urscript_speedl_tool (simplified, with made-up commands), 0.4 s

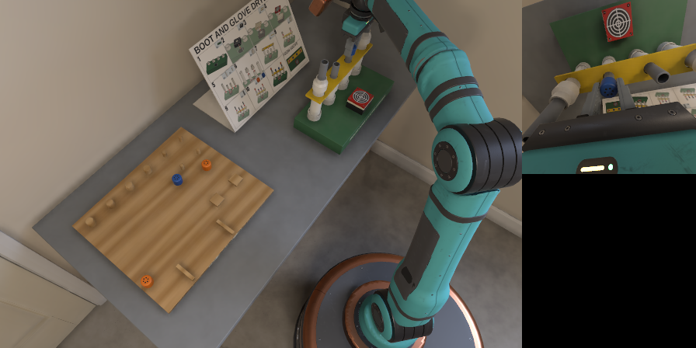R 275 783 887, -1 100 0, -61 0 -79, 28. Base. Camera 989, 0 87 50, 100 0 0

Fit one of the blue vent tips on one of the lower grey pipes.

speedl(in_tool([0.000, 0.000, 0.000, 0.00, 0.00, 0.00]), a=5)
rq_move(137)
set_base([0.000, 0.000, 0.000])
